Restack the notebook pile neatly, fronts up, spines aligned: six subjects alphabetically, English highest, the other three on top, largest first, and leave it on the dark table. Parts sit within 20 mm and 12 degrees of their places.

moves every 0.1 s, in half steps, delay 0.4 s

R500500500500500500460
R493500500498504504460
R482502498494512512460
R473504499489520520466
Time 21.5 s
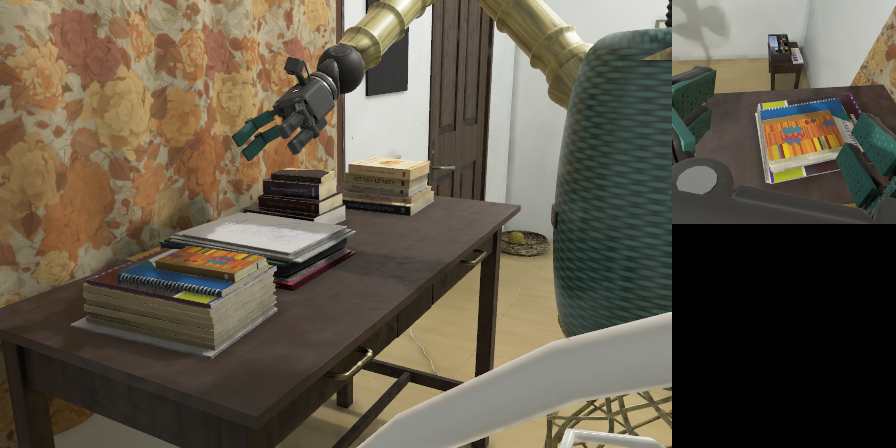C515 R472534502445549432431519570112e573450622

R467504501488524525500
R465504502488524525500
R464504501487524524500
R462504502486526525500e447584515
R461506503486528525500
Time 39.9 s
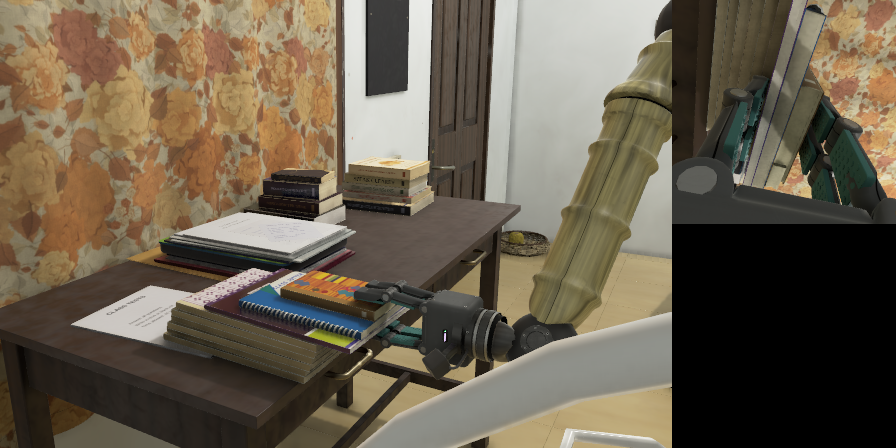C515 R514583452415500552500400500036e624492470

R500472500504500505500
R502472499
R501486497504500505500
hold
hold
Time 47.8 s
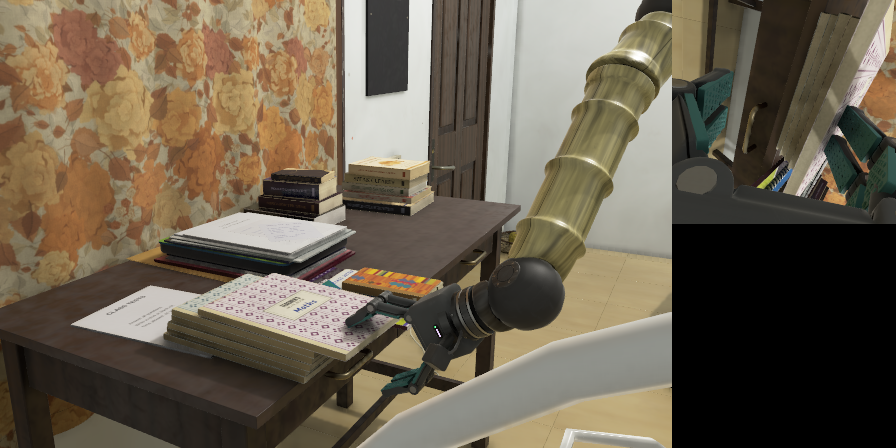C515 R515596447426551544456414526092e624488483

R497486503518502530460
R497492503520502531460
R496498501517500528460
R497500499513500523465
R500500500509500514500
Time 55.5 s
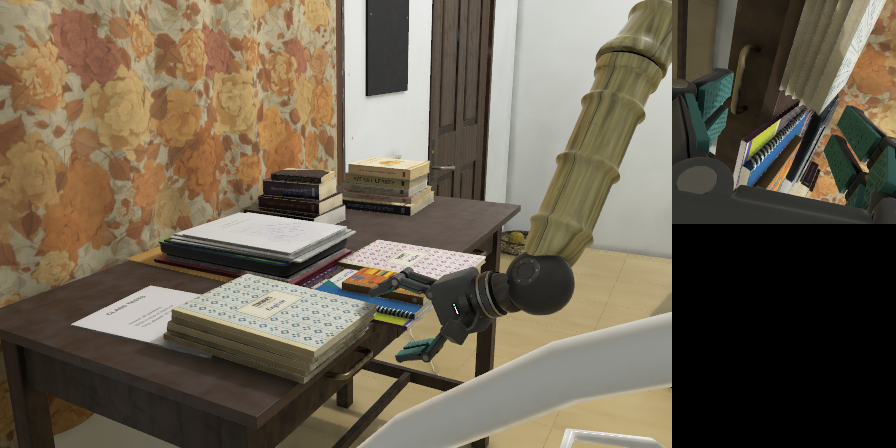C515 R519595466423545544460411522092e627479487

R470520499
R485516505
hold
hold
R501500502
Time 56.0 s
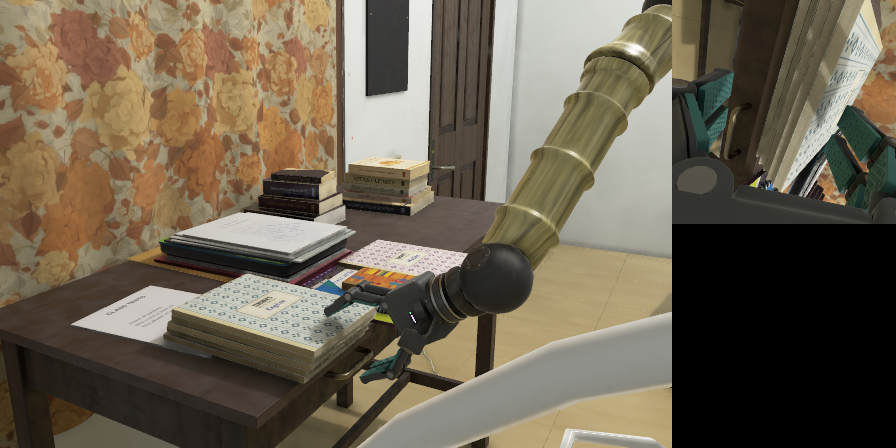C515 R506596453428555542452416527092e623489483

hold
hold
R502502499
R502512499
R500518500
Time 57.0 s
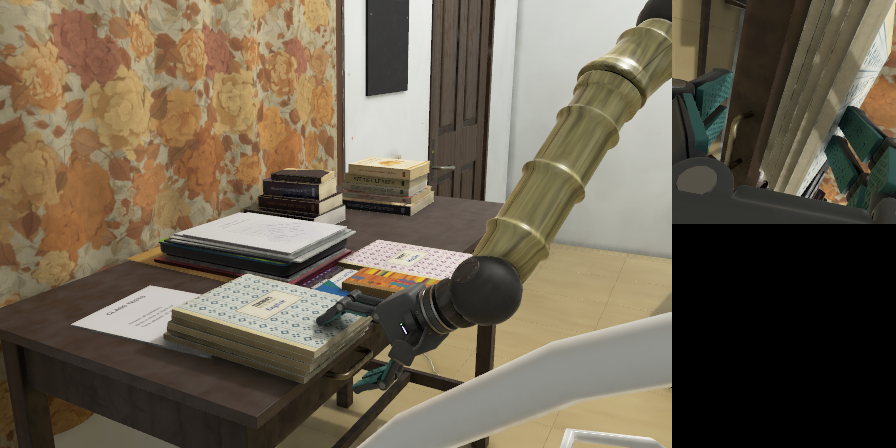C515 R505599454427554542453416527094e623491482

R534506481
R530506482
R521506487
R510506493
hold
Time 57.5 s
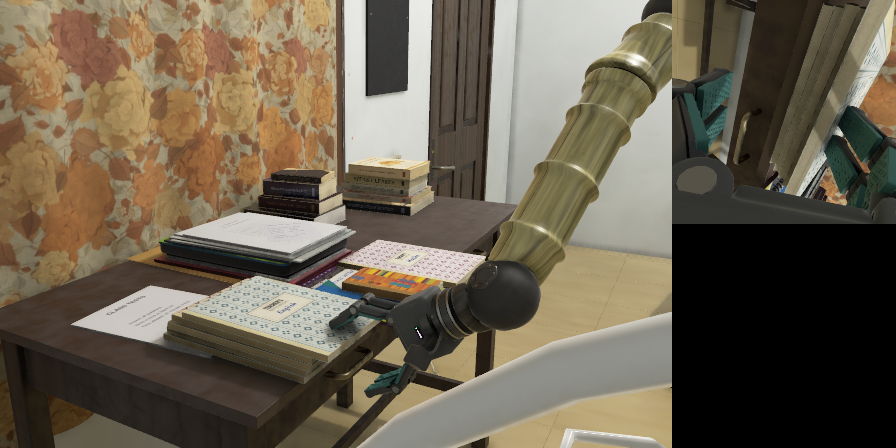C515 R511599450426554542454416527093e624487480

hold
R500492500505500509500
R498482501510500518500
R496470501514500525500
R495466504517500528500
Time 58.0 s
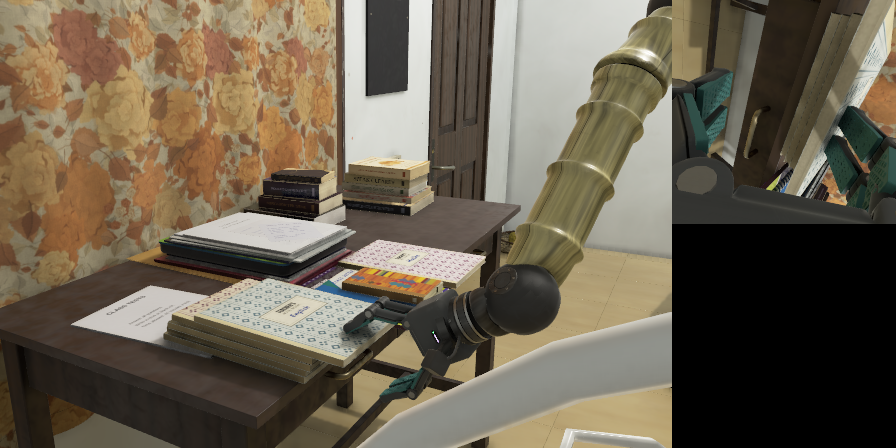C515 R514599448427554542453416527093e625486480

R495474504518500530500
R495482504518500532460
R495490504518500532460
R494496502518502530460
R496498501515502527467
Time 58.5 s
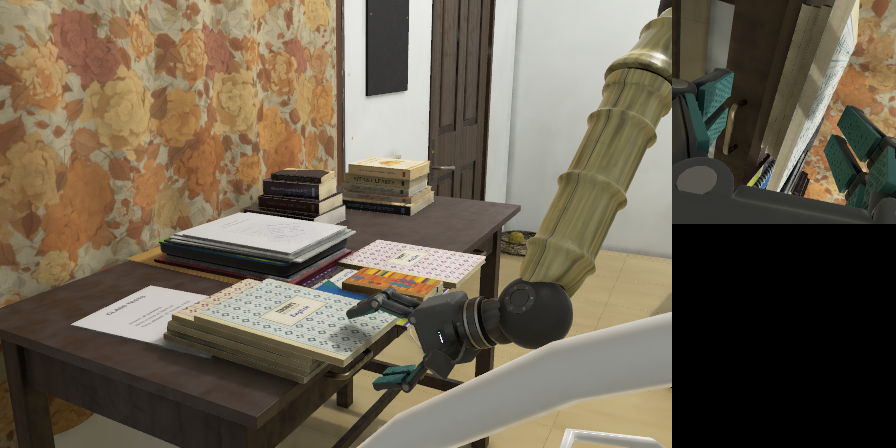C515 R513593449418533546471406516092e626487470

R498500501510500520500
R501498502505500511500
R500500500503500503500
hold
R500500500500500500460
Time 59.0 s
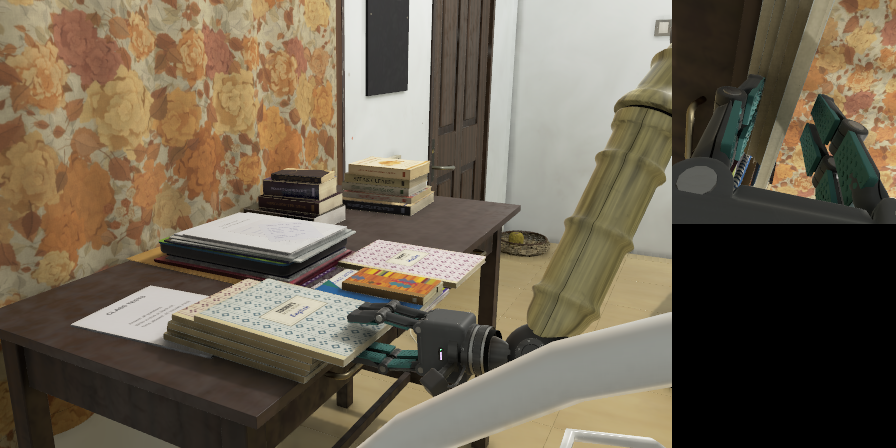C515 R512591450413503549497400502040e625496460

hold
hold
hold
R502496499
R502478499501500502500
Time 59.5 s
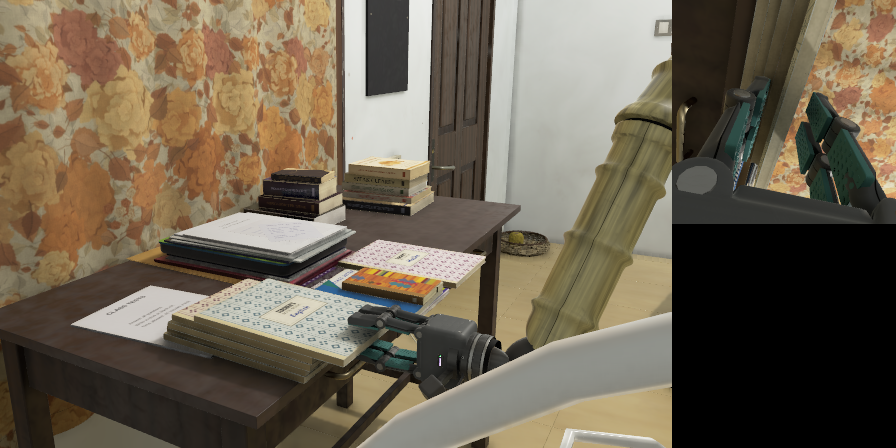C515 R512591450413500549500400500016e625497460

R500462500503500503500
R500470500
R500490500501500504500
R500498500
hold
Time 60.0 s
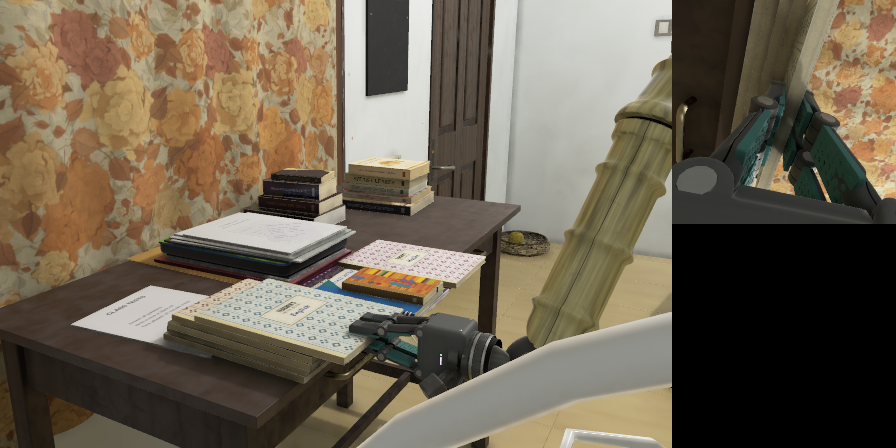C515 R512589450413500549501400500010e626494460

hold
hold
R500498500503500503500
hold
hold
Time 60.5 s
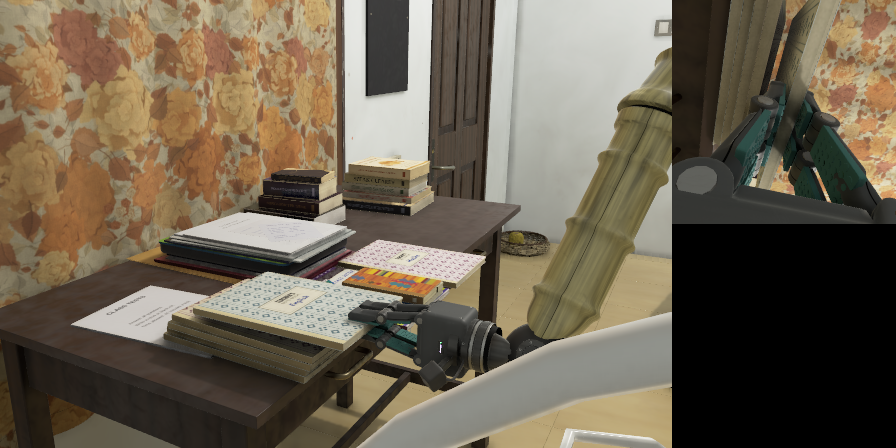C515 R512586450413499549501400500010e626493460

R522498524
R543498550
R555496571
R562498577e509458531
R565500580e510460531
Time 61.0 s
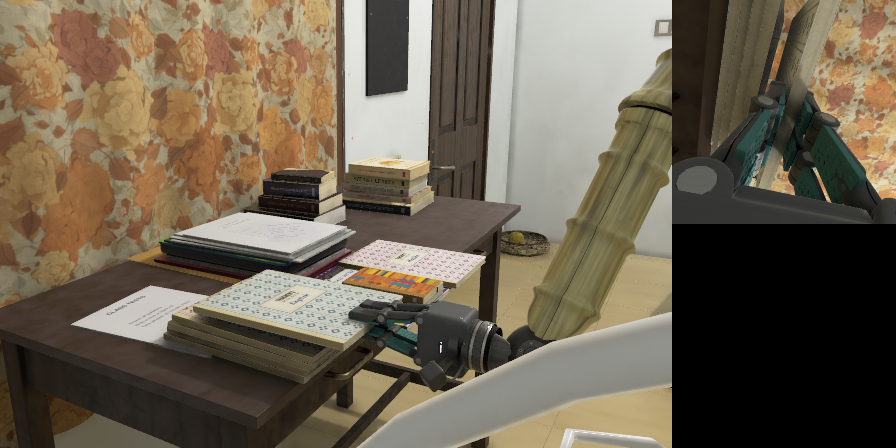C515 R512586450413498549502400499010e626492461

R567500582e508464533
R565498582e507466537
R566500584e507470537
R565500580e506474538
R562502577e505478536
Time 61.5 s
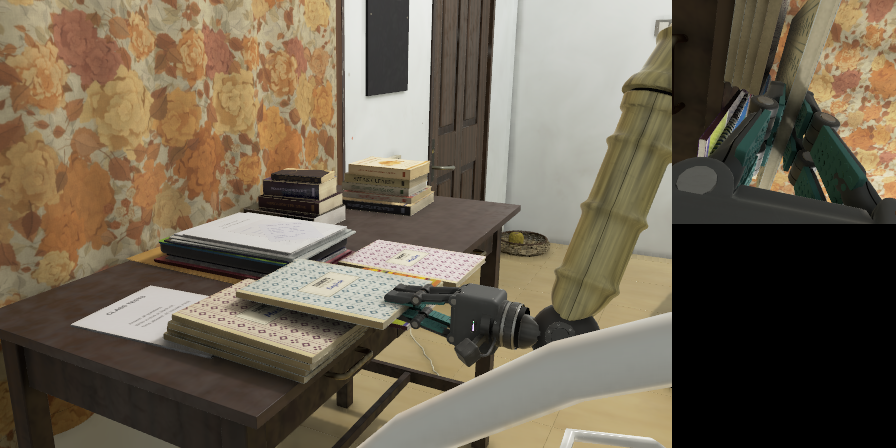C515 R529586470413498548502400499010e629480470

R545506564e500490527
R525516547e493506519
R504528528e486522510
R493534513500500500526e484532503
R493522504e489522499
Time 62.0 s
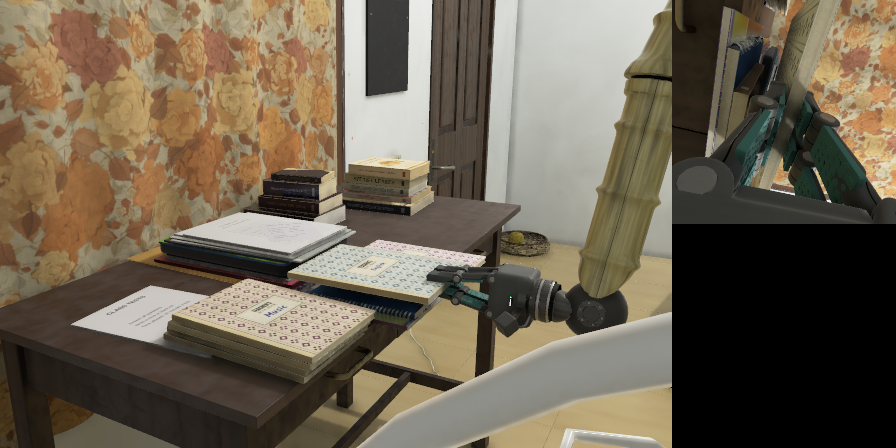C515 R546587491413498549502400499010e630474480

Re496510499
hold
hold
hold
R527500485
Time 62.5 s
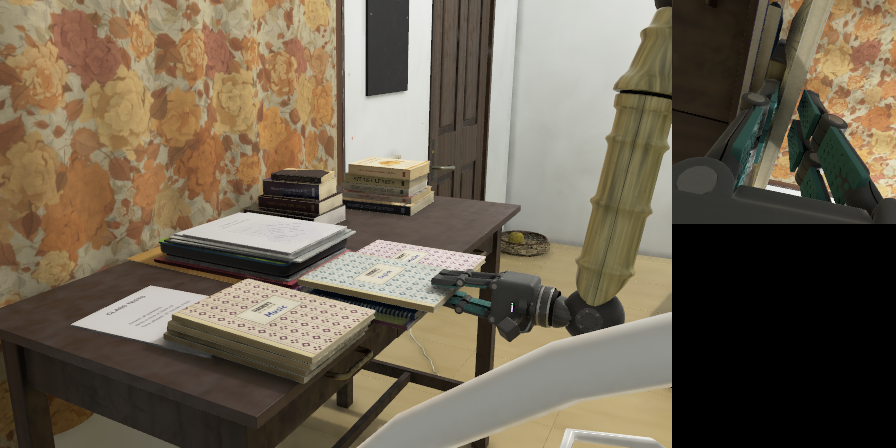C515 R546593497413498549501400499037e628479482

R550500472
R548500466499500498500
R529500466497500497540
R494502462493502492540
R461502456491502486540e508486493
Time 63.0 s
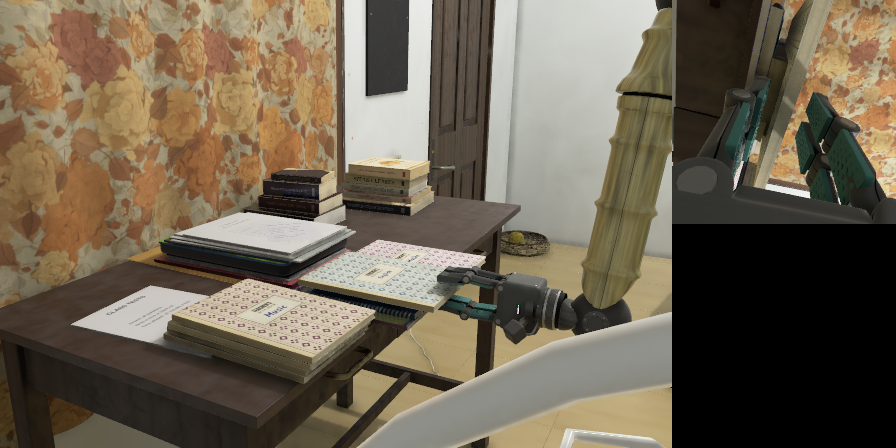C515 R552593494413498549501400499037e628478480

R435502447490500480530
R423504440487500477500
R421504441486500475500
R420504439486498475500
R420504437486498475500
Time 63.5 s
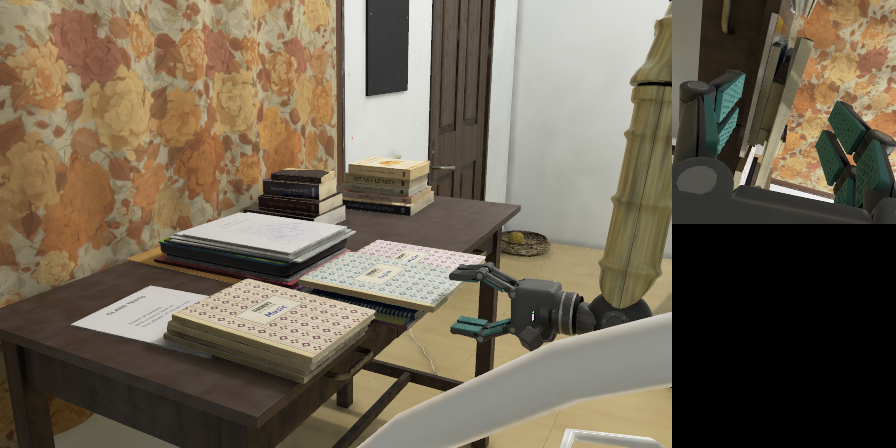C515 R547594482414510549491401505090e630475478

R420504439485498473500
R418504438483498474500
R420504439484498476500
R428508449487498479500
R438510463491498484500
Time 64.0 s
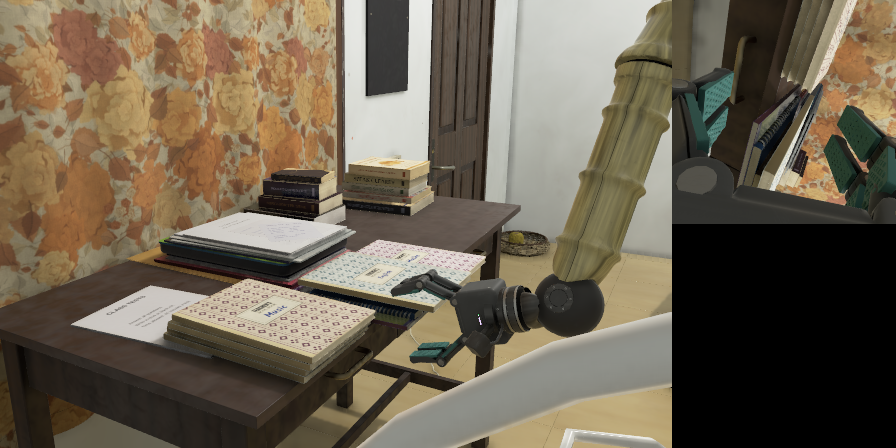C515 R525595465419536547468407518092e629477480

R453518483493498490500
R466524500
R483516507
R497506503
hold
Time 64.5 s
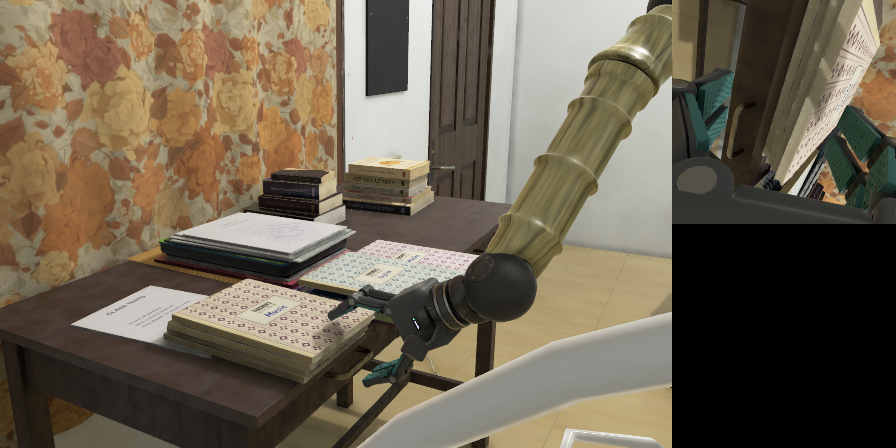C515 R506598454427554542453416527092e624488480

hold
R500502500
R500510500
R500516500
R500514500
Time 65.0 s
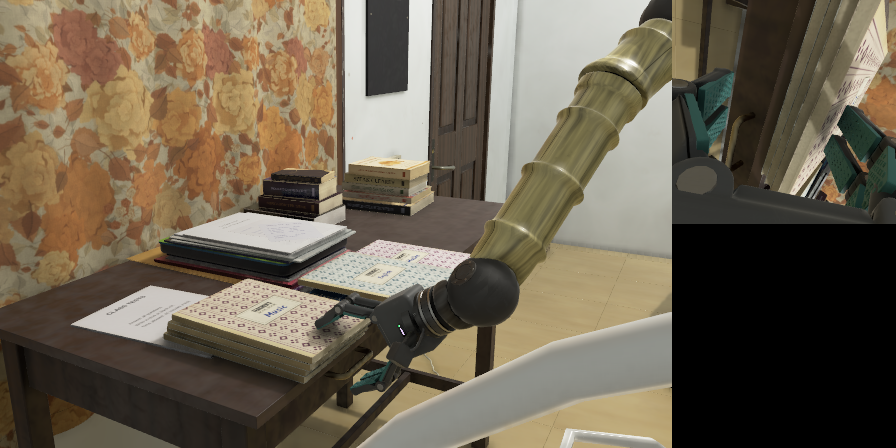C515 R504600454427555541453416527092e623491481

R502512499
R515508493
R527508485
R533508479
R533506479
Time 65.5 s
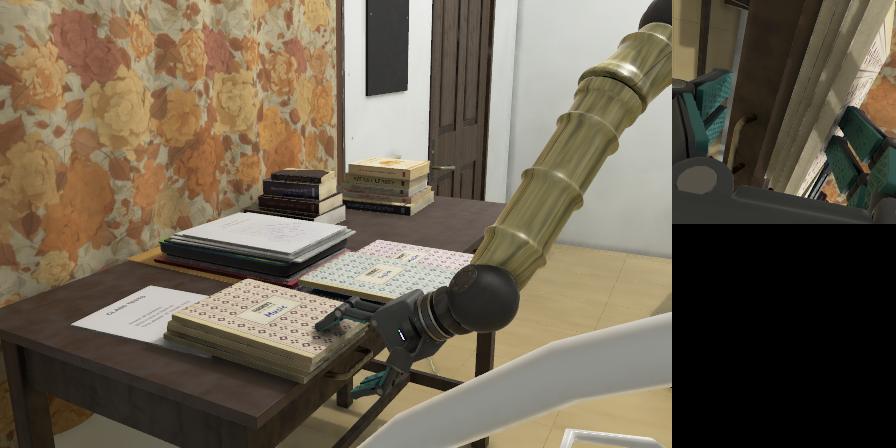C515 R504602455426554541454416527094e622492480

R532506482
R527506485
R516506491
hold
hold
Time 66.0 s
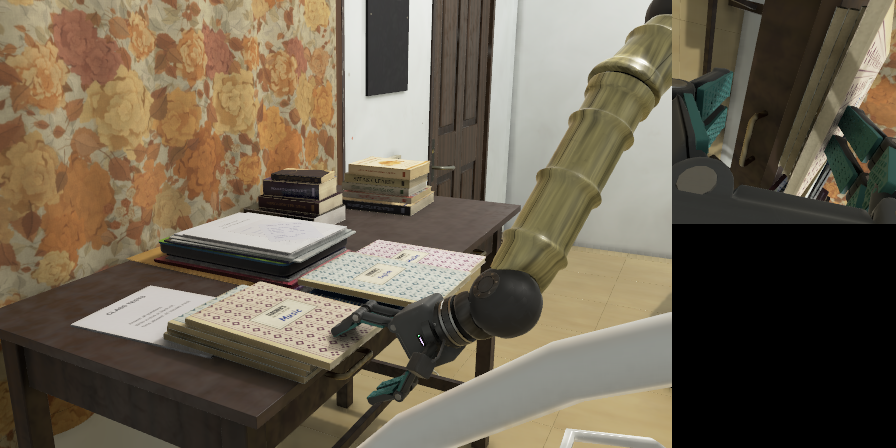C515 R512602450426554541454416527093e624488478

R498492501504500507500
R498482501510502518500
R497472503514502525500
R497468503518502530500
R495472504518502532500
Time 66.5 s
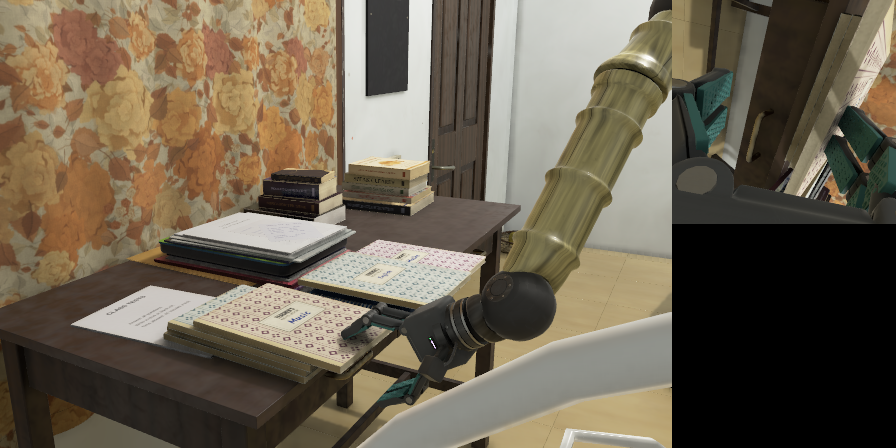C515 R513601449425552542455414526092e625487477

R494482502518500530460
R494490502518500530460
R497496503518500532460
R498502501517500526465
R498500501512500519500
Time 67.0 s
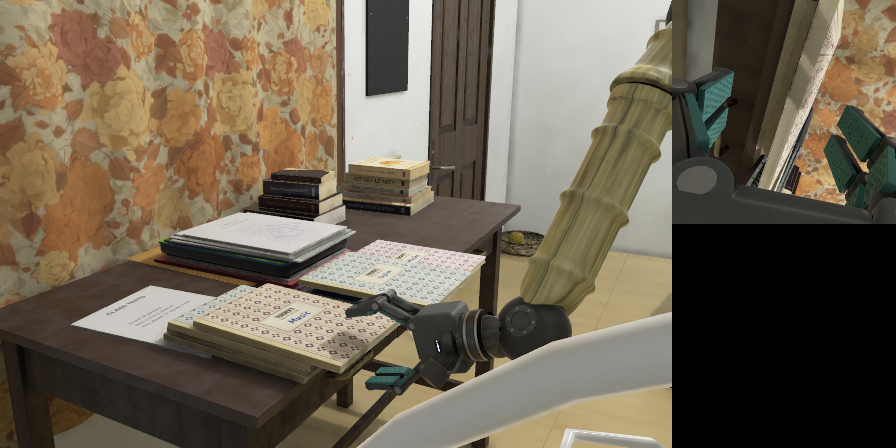C515 R512594450416524548480403512091e626490465

hold
hold
hold
R499502498500500500460
hold
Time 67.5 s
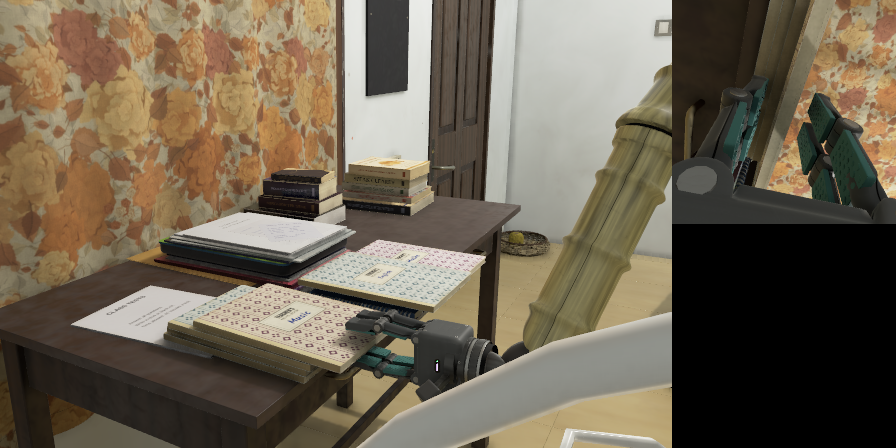C515 R511594451413501550500400500040e625498458

R502500499
hold
hold
R500498500
R500488500501502502500
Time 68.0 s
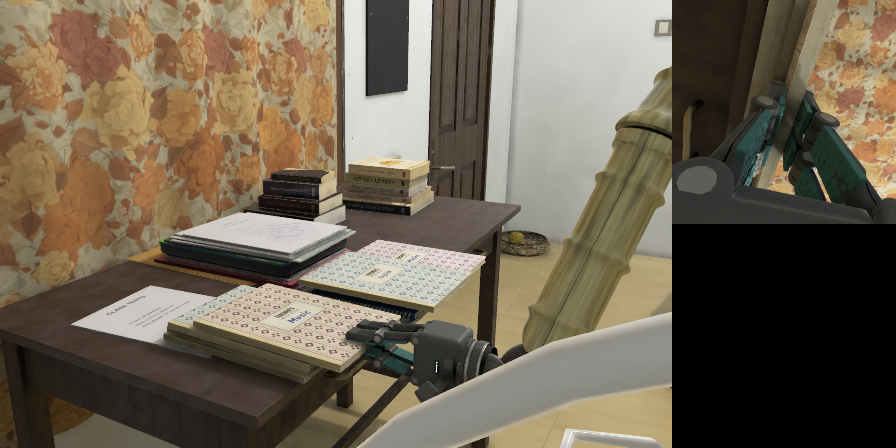C515 R511594451413500550500400500010e625499457

R500470500
R500464500503500503500
hold
R500494500
R500498500501500504500
R500496500
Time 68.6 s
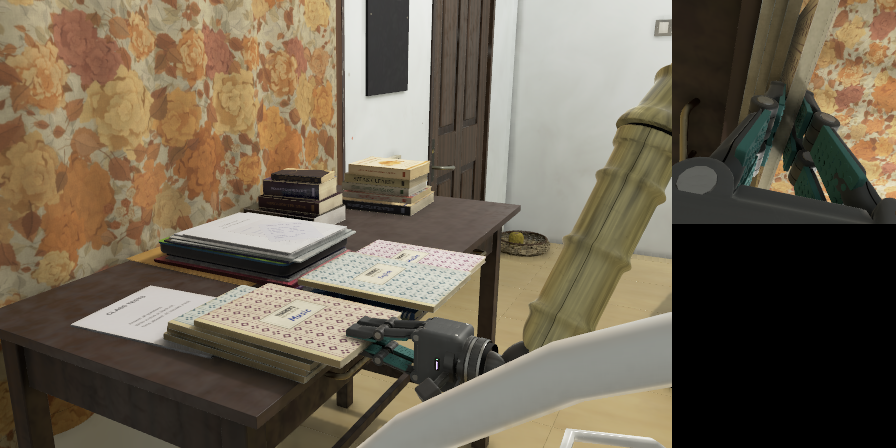C515 R511590451414500550500400500010e626495458

hold
R504490507
R514474519
R530466541
R548472567e514446525
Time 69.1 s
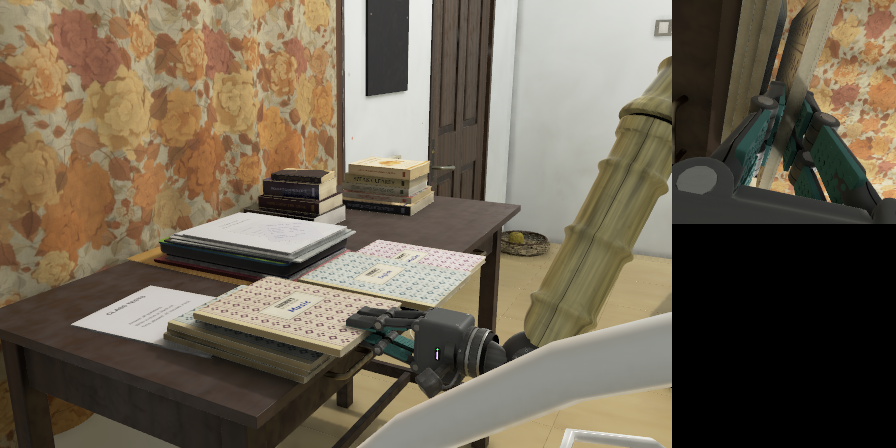C515 R511589451413499550501400500010e626495458

R558484585e514446531
R561490588e511454534
R563494589e509460537
R564496591e508466539
R564498591e506470540
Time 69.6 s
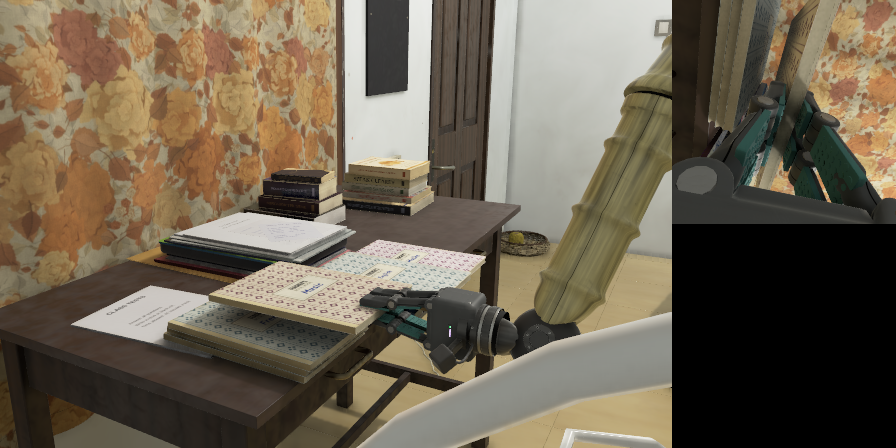C515 R519584462413499549501400500010e629483464

R564498591e506472540
R563500589e506476540
R561498590e505480542
R564498591503500503500e503482545
R564498591e503484545
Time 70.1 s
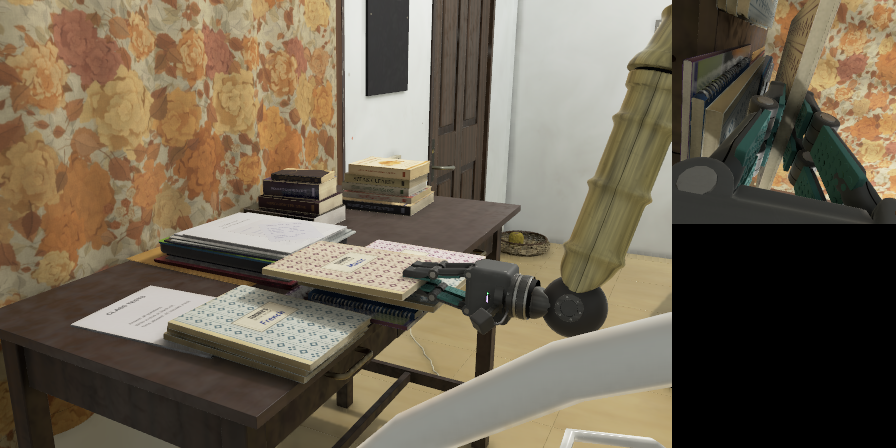C515 R537583486413499549501400500010e632472475

R563500589e503486545
R563500587e503488545
R563502589e502492546
R561504588e500498548
R556512579e494508542
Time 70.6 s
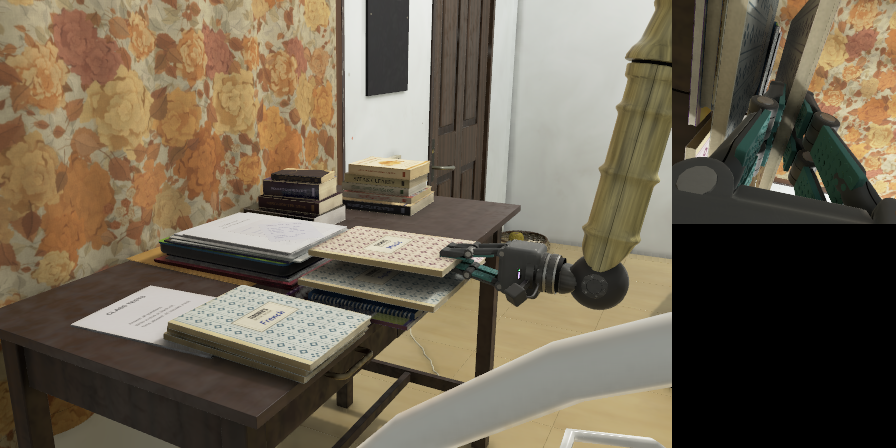C515 R554583511412498548502400499010e633467488

R545522565e488518535
R528534542e480532523
R508546520e474546517
R494552508e471552509
R487552506e473552500
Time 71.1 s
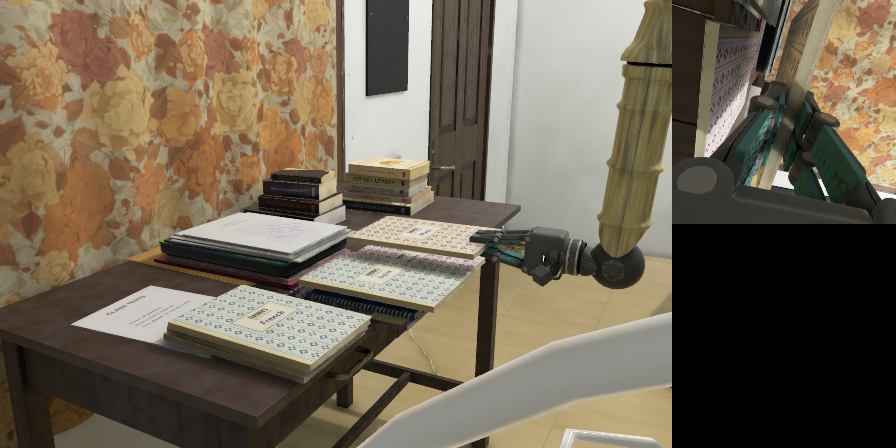C515 R571585534413498549501400499010e633468500

R489538505500500500526
hold
hold
hold
R499498498
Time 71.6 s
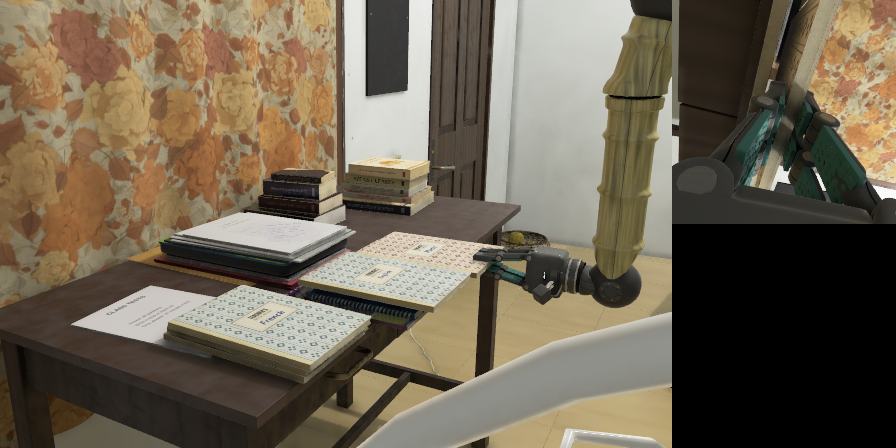C515 R571598539413498549502400499010e627480503

hold
R500500500
hold
hold
hold
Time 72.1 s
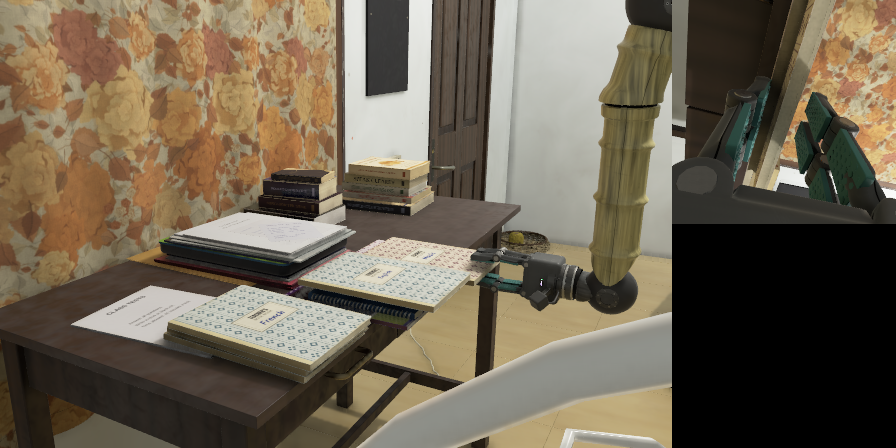C515 R571599539413498549502400499037e627480503

R526500483
R549500470
R548496466500500500500
R530494463499500498540
R497494455496500495540e508478472
R464490444495500491540
R442486434494500487540
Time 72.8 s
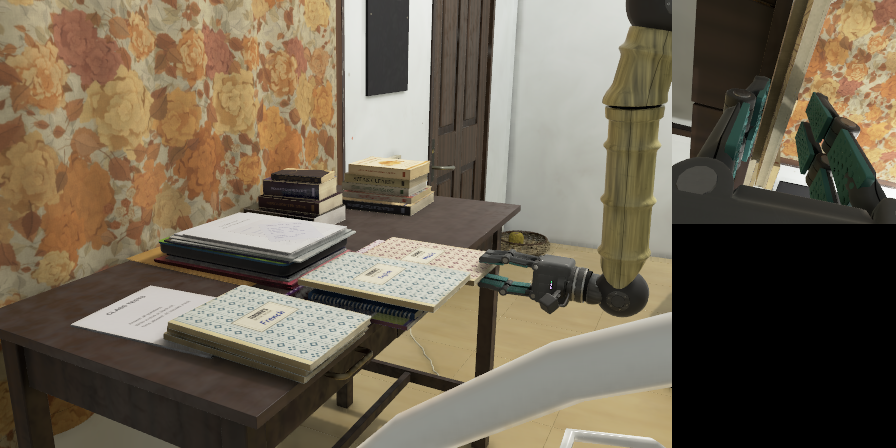C515 R577599535413498549501400499037e627480501

R434484428491500486517
R431486425491500486500
R430486423491498486500
R428484424491498486500e517472474
R431484425491498486500e514478472
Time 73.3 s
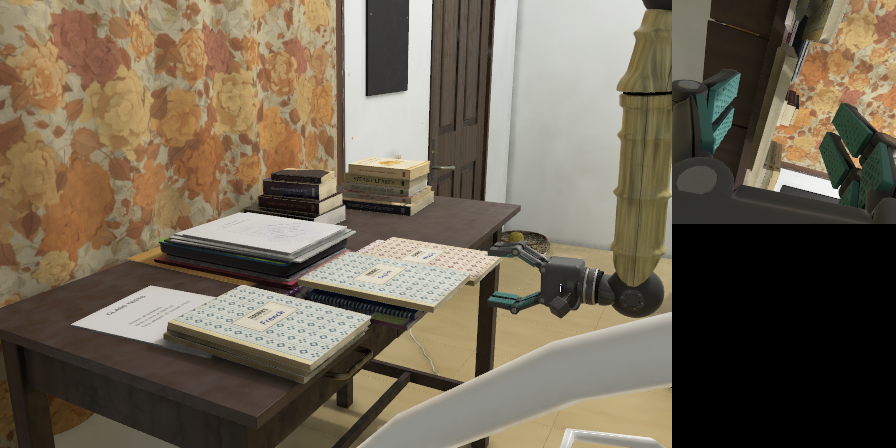C515 R570597520413507549494400504092e631472494

R433488425493498485500
R430492423491498484500
R428498424491498484500
R431504425491498486500
R431510425491498486500
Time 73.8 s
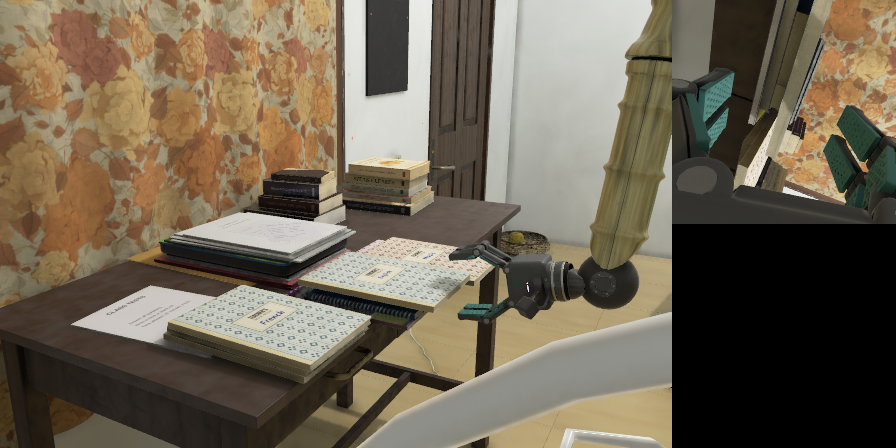C515 R551593500415522548481402511092e634466487

R430512423491498486500
R430514423491498486500
R433514425491498486500
R431514425491500486500
R431514427491500486500
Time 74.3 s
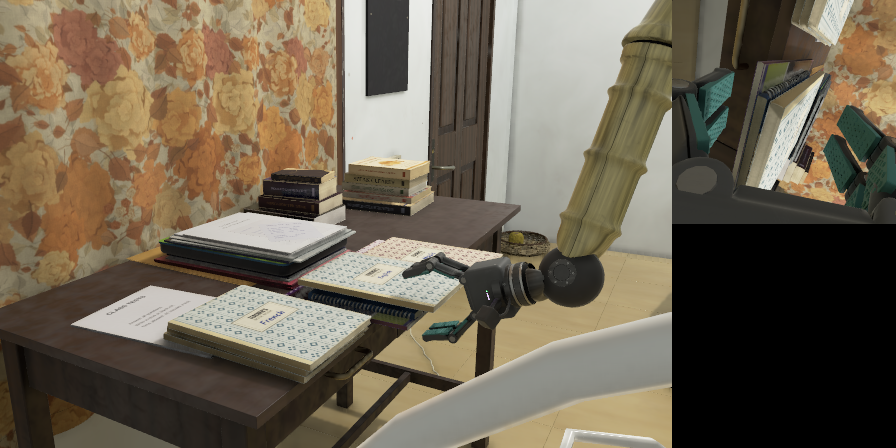C515 R531594479419537545467407518092e632471481

R439516437494498487500
R448518455495498491500
R458522480496498495500e485542492
R469526501
R483518507
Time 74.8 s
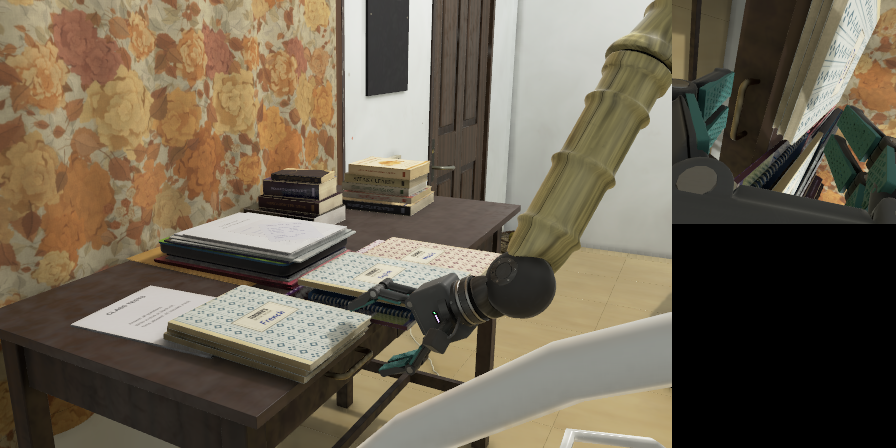C515 R512598458425551542455414525092e627483475

hold
hold
hold
hold
hold
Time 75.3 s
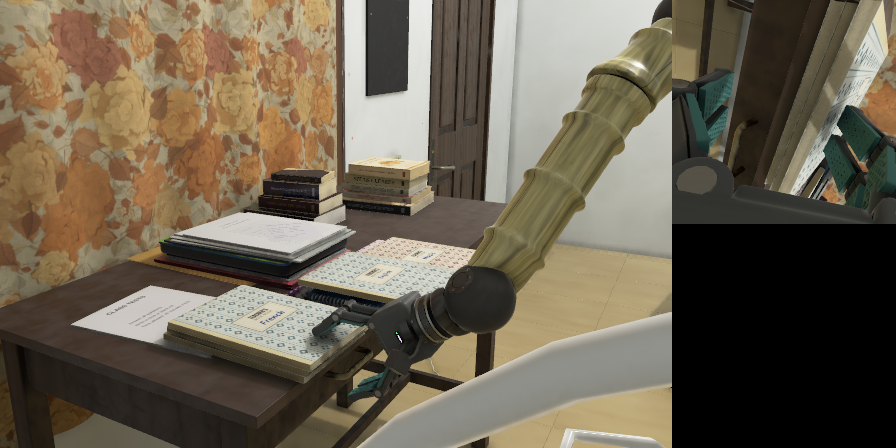C515 R503603454427555540452416526092e624491474

hold
R501502502
hold
R500500500
hold
hold
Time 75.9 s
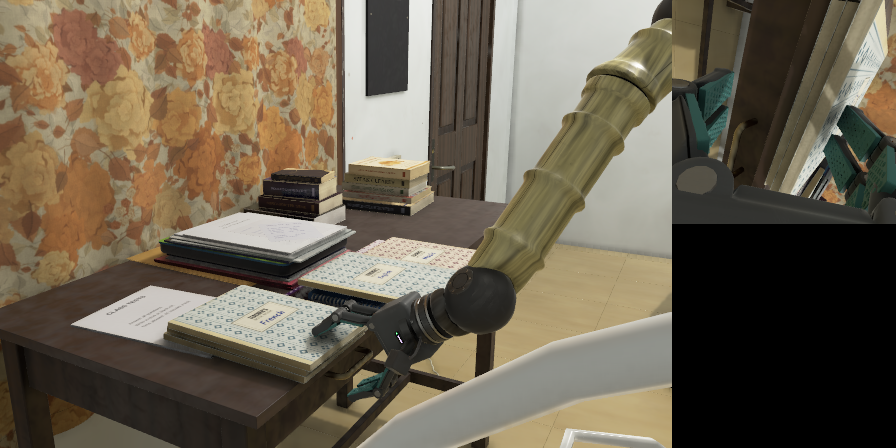C515 R503603455426555540452416526092e624491474

R500504500
R500512500
R500516500
R502514499
R509510495
